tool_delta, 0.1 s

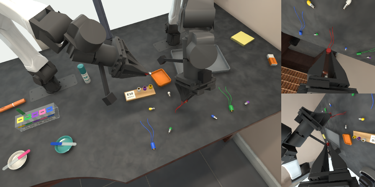R -15 376 336, 81 52 26, -52 85 -7, 9. L 113 473 309, 9 88 -46, 87 15 46, 13. Camera 574, -5 82 57, 100 6 0

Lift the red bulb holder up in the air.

R500500500500500500495 L503498487524499524496
